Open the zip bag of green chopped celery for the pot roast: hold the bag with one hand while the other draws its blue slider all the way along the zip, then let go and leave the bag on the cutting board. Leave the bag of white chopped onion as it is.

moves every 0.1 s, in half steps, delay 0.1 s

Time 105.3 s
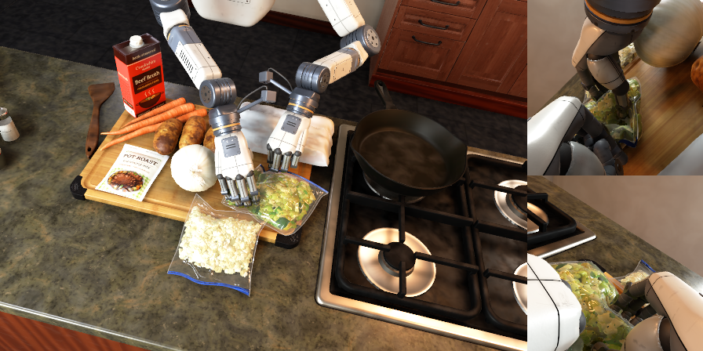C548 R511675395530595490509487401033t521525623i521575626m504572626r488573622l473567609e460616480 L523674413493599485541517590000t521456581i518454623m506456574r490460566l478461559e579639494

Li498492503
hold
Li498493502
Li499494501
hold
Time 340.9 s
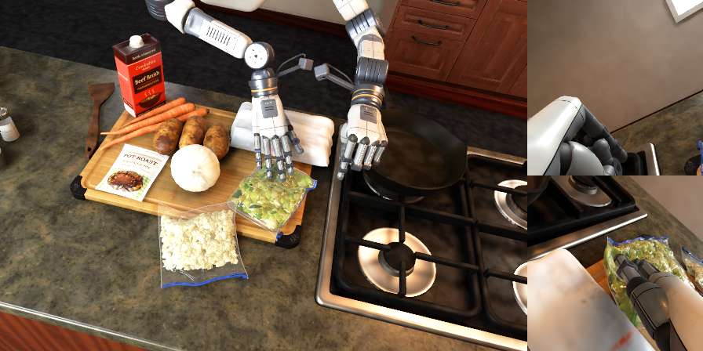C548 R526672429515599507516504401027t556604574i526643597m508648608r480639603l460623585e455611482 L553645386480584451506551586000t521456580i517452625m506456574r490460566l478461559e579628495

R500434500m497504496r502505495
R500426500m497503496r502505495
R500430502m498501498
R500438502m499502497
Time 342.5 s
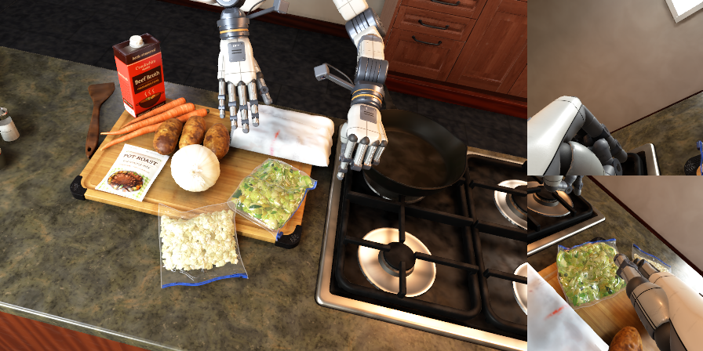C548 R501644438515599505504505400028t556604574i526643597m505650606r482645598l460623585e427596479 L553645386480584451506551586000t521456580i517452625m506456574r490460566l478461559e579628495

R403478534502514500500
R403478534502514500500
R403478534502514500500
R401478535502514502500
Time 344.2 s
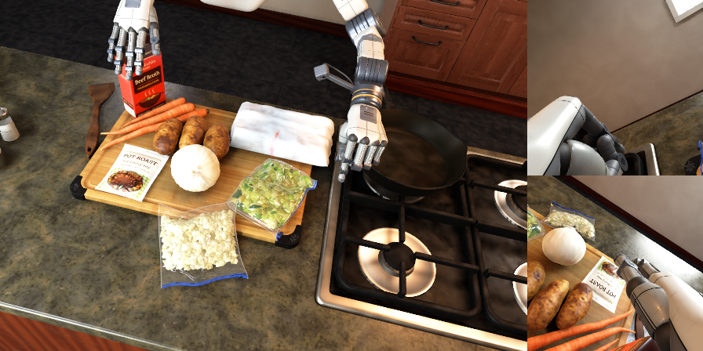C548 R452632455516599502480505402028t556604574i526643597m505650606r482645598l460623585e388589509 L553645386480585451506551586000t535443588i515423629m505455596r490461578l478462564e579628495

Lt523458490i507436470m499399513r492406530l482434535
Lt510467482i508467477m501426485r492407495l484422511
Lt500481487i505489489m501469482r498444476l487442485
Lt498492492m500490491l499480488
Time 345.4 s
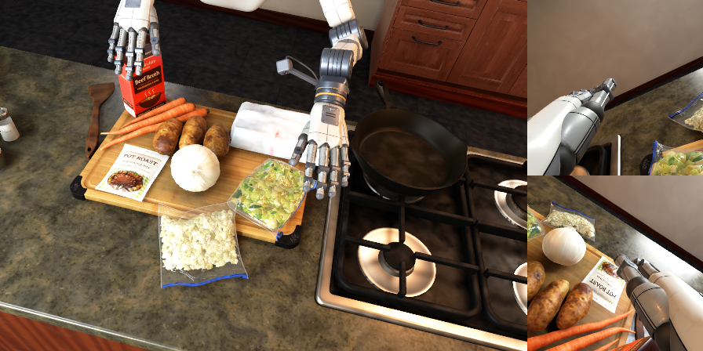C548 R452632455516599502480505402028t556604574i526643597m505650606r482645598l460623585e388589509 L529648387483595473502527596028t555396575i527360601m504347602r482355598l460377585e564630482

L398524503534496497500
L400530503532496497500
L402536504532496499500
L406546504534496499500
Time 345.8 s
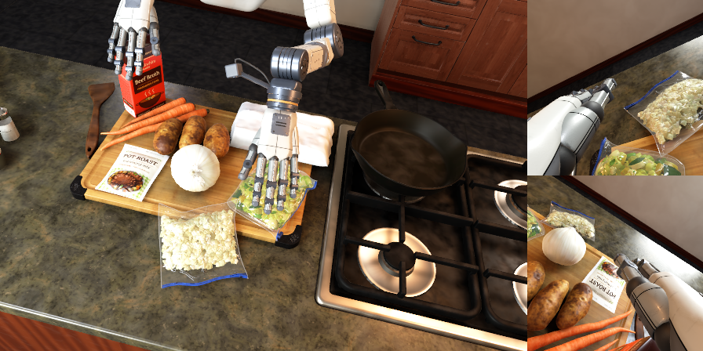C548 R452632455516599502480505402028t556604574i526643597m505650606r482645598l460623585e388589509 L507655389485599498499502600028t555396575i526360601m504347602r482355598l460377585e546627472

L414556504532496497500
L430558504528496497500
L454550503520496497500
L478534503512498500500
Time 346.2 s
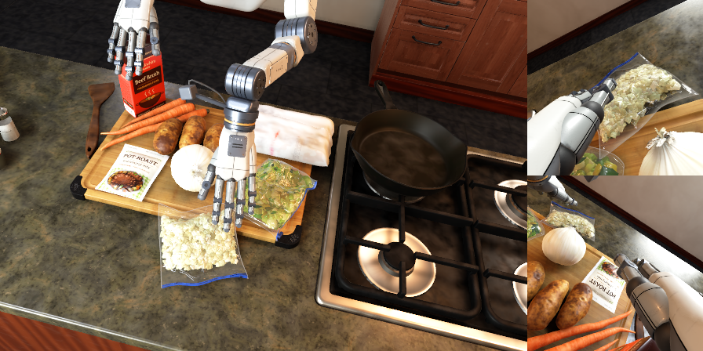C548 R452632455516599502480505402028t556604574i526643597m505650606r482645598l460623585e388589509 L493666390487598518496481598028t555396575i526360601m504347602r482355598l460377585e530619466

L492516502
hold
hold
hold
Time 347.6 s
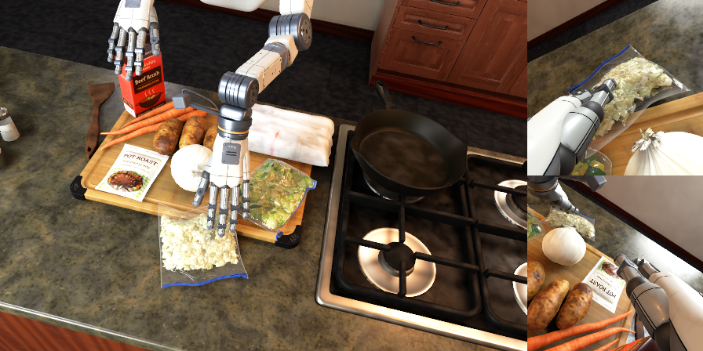C548 R452632455516599502480505402028t556604574i526643597m505650606r482645598l460623585e388589509 L492668391487597520496479598028t555396575i526360601m504347602r482355598l460377585e529618465

L500534502
L500538502i500497496
L500534502i500500499
L500530502i500500498
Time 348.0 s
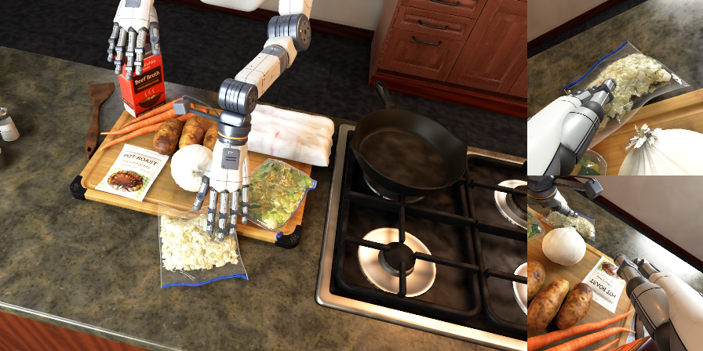C548 R452632455516599502480505402028t556604574i526643597m505650606r482645598l460623585e388589509 L492673390486597518496481598029t555396575i526358599m504346601r482355597l460377585e528619466

L502528504i500499498
L510524504508504498500i500499497m500501502r501501501
L522520503508510498500i500499496m500502502
L538516501508518500500i500499496m500502503r501502502
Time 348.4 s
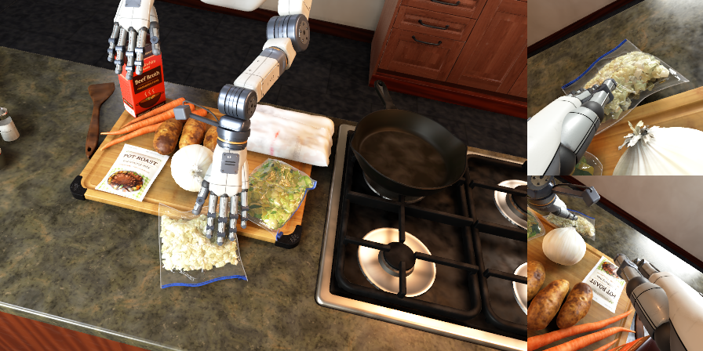C548 R452632455516599502480505402028t556604574i526643597m505650606r482645598l460623585e388589509 L492675390487598517498483599030t555396575i527357598m505345600r482354596l460377585e529620466

L554514497510526500500i500498495m499503503
L562510492510530500500i499499497
R500500498 L562508490508530500500m496504504
L554506493506526500500m495504505r500499500
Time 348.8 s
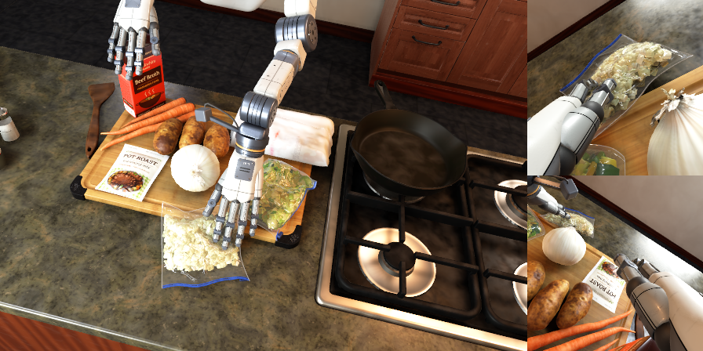C548 R452632455517599502480505402028t556604574i526643597m505650606r482645598l460623585e388589509 L503676388491598520518482597032t555396575i528354591m508345600r483356598l460377585e534617464

L542506495506520500500i498501502m495505505
L528508499i498502503m494505506
L514506504504502498500i499502504r500499499
Li499503505m494505506r499498498
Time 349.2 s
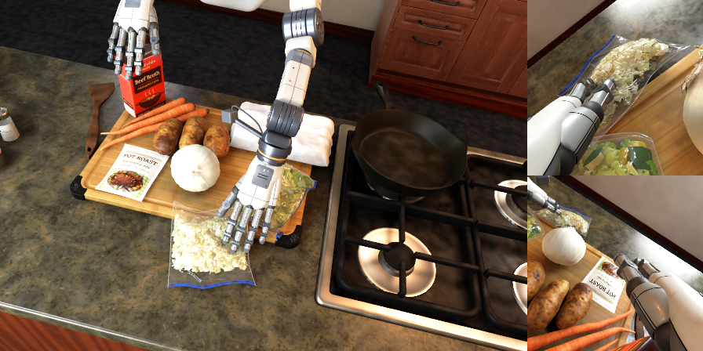C548 R452632455516599502480505402028t556604574i526643597m505650606r482645598l460623585e388589509 L509676386494597521530481594032t555396575i527354592m507346600r483355598l460377585e535613462

L506508506506498498500i499503505
Li499504506m494505505
Li499504506m494505505
hold
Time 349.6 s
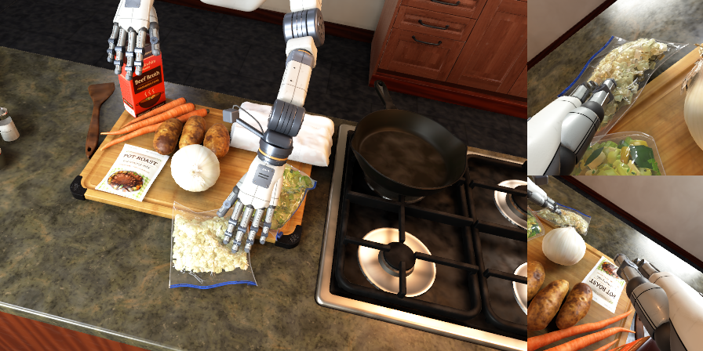C548 R452632455516599502480505402028t556604574i526643597m505650606r482645598l460623585e388589509 L509676386494598521531482594030t555396575i527355595m505347602r482354597l460377585e535614462

Li499504505
hold
hold
Li500504504
hold
hold
hold
hold
Lm496503503
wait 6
Li500503503
hold
Lm497502503
hold
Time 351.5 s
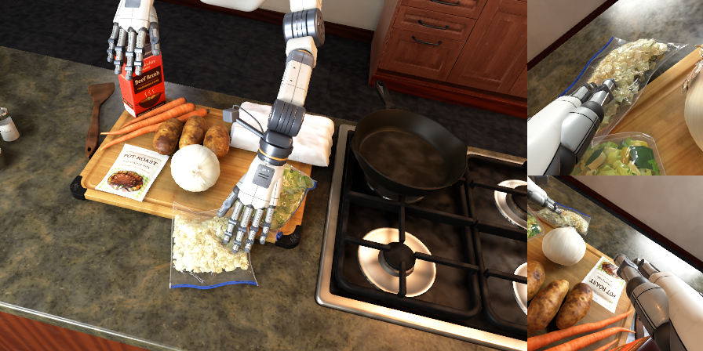C548 R452632455516599502480505402028t556604574i526643597m505650606r482645598l460623585e388589509 L509676386494598521530482594030t555396575i527357597m504347602r482354597l460377585e535614462

hold
Li499503504
Lm497502502
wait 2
Lm497503503
Li498503504
Lm498504503
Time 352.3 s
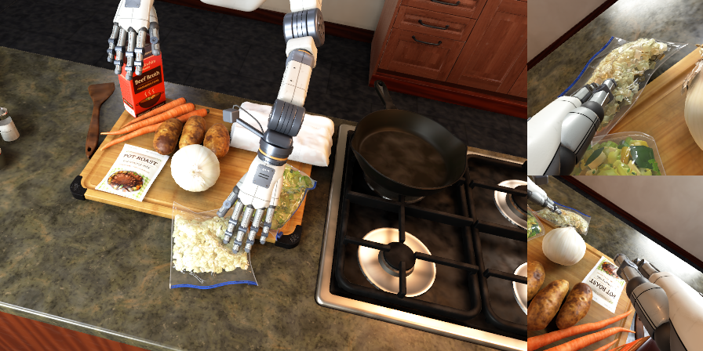C548 R452632455516599502480505402028t556604574i526643597m505650606r482645598l460623585e388589509 L509676386494598521530482594030t555396575i527356597m504346602r482354597l460377585e535614462

hold
Li498501501
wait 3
Li498501500
Li498501500m499503504
Li498501499
Li498501499
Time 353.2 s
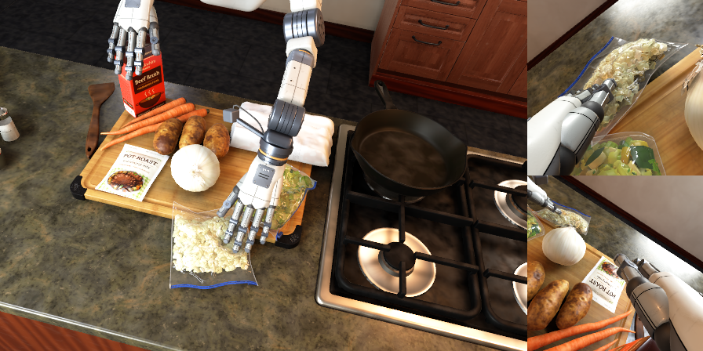C548 R452632455516599502480505402028t556604574i526643597m505650606r482645598l460623585e388589509 L509676386494598520530482594029t555396575i527357598m504347602r482354597l460377585e535614462

Li498500498
Li498499497m499502503
Li498498495
Li498497494
Li499497493m500503504
Li499499497m499504504
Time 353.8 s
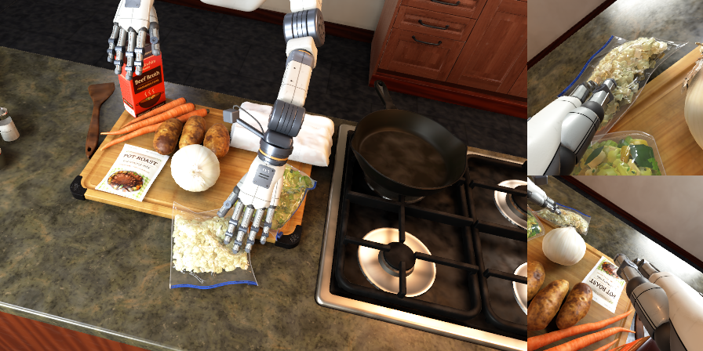C548 R452632455516599502480505402028t556604574i526643597m505650606r482645598l460623585e388589509 L510676386494598521530482594032t555396575i526354592m505345601r482354597l460377585e535614462

Li501501502m498504504
Li501503506m498504504
Lm497505505
Li500502504
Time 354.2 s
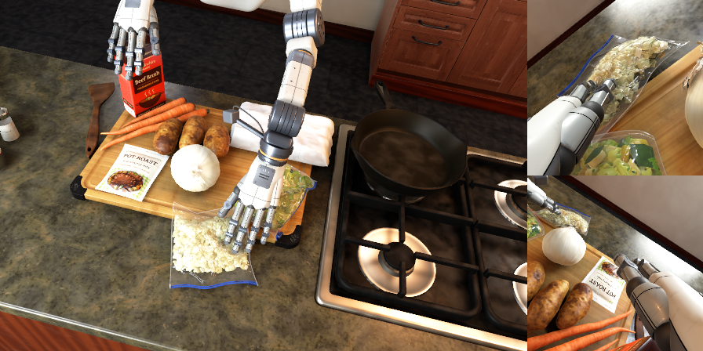C548 R452632455516599502480505402028t556604574i526643597m505650606r482645598l460623585e388589509 L510676386494598521530482594031t555396575i526355594m505346601r482354597l460377585e535614462

Li500503504m497505505
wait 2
Li501503503m497504505
hold
Li501503504
hold
Lm496504504
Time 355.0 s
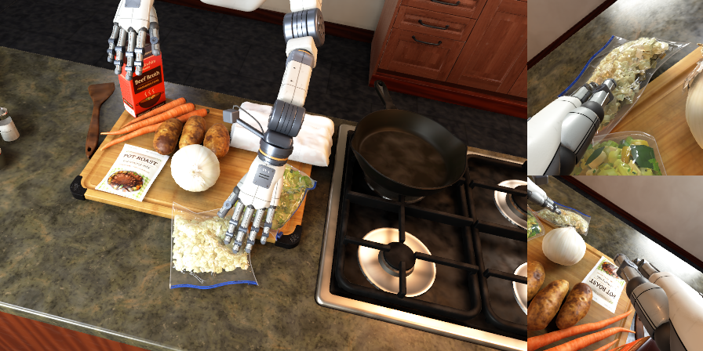C548 R452632455516599502480505402028t556604574i526643597m505650606r482645598l460623585e388589509 L509676386494598521530482594030t555396575i527356596m505347602r482354597l460377585e535614462

Li501504504
Lm496504504
hold
hold
hold
hold
Lm496503503
hold
hold
hold
hold
hold
hold
Lm496503503
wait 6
Lm496502503
hold
hold
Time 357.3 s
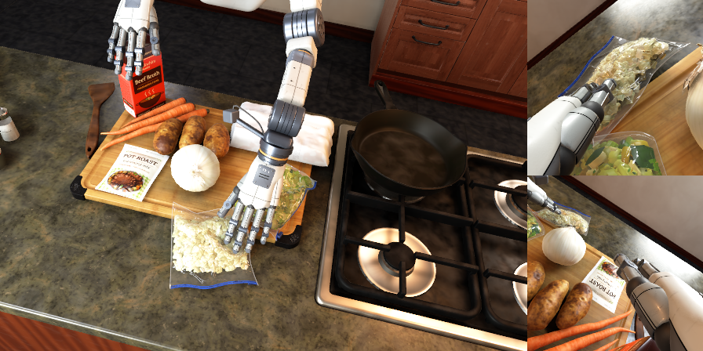C548 R452632455516599502480505402028t556604574i526643597m505650606r482645598l460623585e388589509 L509676386494598521530482594030t555396575i527356596m504346602r482354597l460377585e535614462

L504500506
L504490506m496503503
L504478506
L504470504
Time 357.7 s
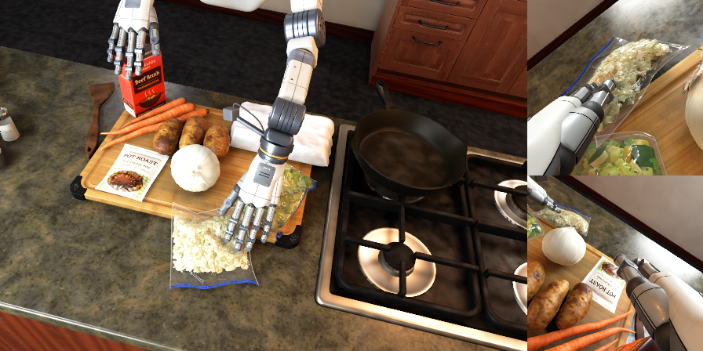C548 R452632455516599502480505402028t556604574i526643597m505650606r482645598l460623585e388589509 L510673387494597522530480593028t555396575i528359599m501348604r482354597l460377585e536614463

L506458504i499500500m500501500
L508448508498500500500i499498498m503499498
L520436517496498502500i499497497m503497497
L535430525494498502500m503497498e558522519
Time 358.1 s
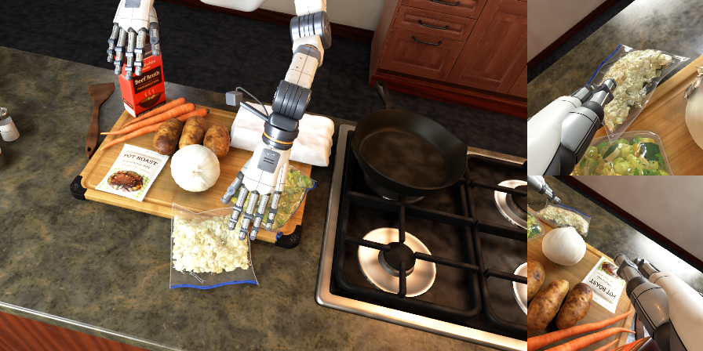C548 R452632455517599502480505402028t556604574i526643597m505650606r482645598l460623585e388589509 L512663389494598521529481594029t555396575i527357598m503348603r482354597l460377585e542617465

L551430533494500502500
L559438539496502502500
L567448540496500502500m500499498
L571458542494500504500
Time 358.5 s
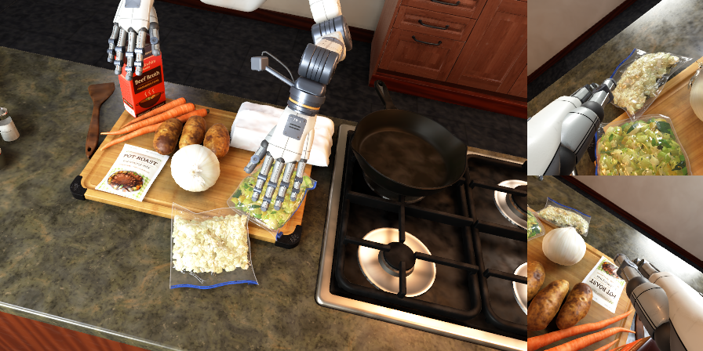C548 R452632455517599502480505402028t556604574i526643597m505650606r482645598l460623585e388589509 L524649396493598516529486595030t555396575i527356597m504346602r482354597l460377585e556621470

L575464544494500504500
L577468544496500502500m500499498
L577472544496500502500m500499498
L579476546494500502500m500498497
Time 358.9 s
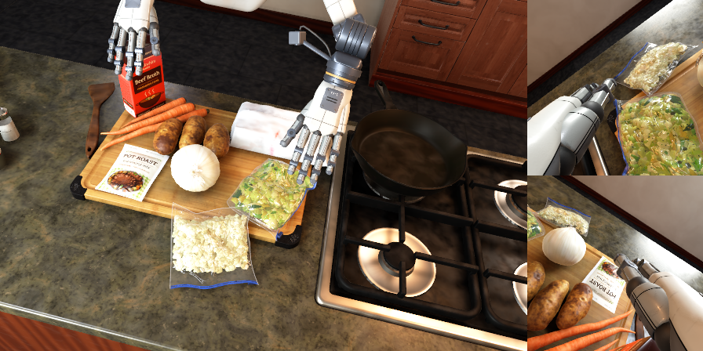C548 R452632455517599502480505402028t556604574i526643597m505650606r482645598l460623585e388589509 L538643405491599512530491595029t555396575i527356597m504349605r482354597l460377585e567623477

L581480546494500502500
L577482544496500502500m500497496
L561486534496500502500
L543492525
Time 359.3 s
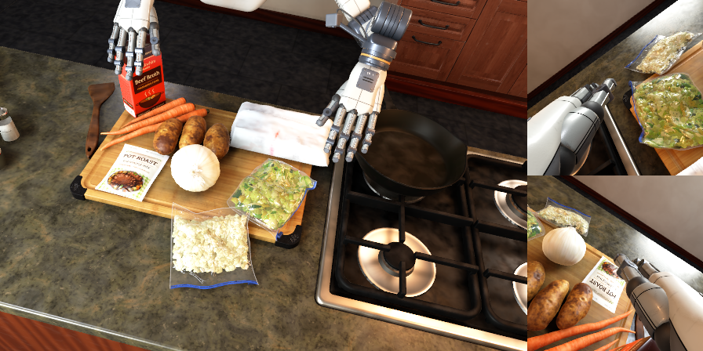C548 R452632455517599502480505402028t556604574i526643597m505650606r482645598l460623585e388589509 L556638415489599507530496595028t555396575i527356597m504349606r482354597l460377585e581623490

L520498511
hold
L502500500
hold
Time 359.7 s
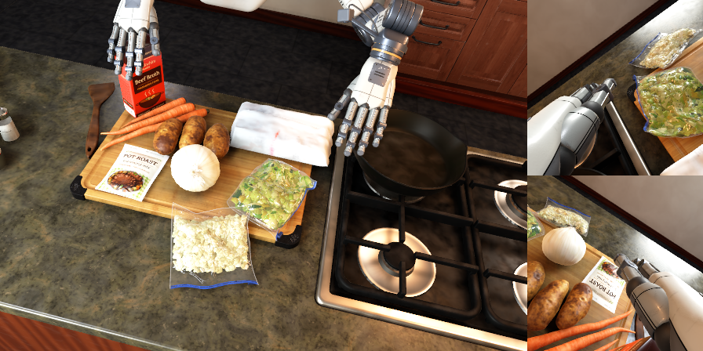C548 R452632455516599502480505402028t556604574i526643597m505650606r482645598l460623585e388589509 L559638416489599507530496595028t555396575i527356597m504349606r482354597l460377585e582623492

hold
hold
hold
hold
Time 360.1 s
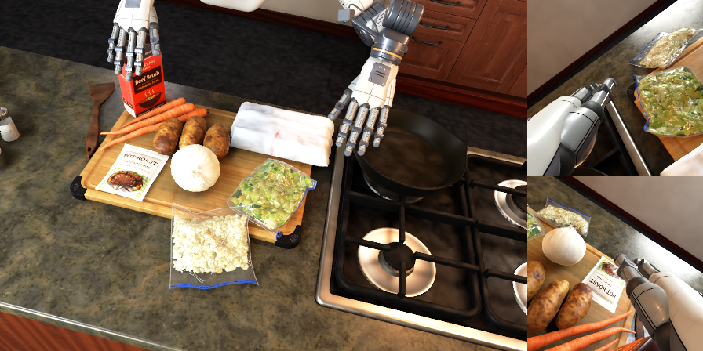C548 R452632455516599502480505402028t556604574i526643597m505650606r482645598l460623585e388589509 L559638417489599507530496595028t555396575i527356597m504349606r482354597l460377585e582623492

hold
hold
hold
hold
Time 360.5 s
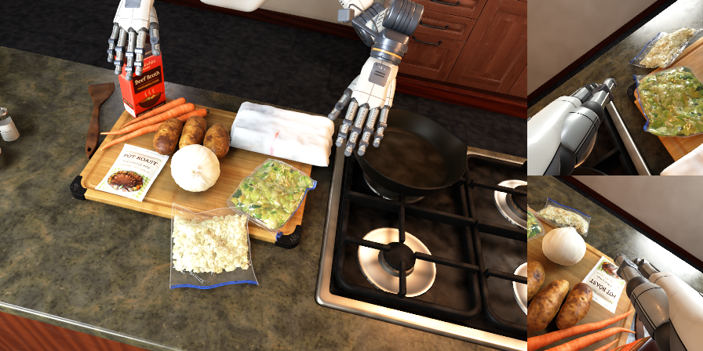C548 R452632455516599502480505402028t556604574i526643597m505650606r482645598l460623585e388589509 L559638417489599507530496595028t555396575i527356597m504349606r482354597l460377585e582623492

done
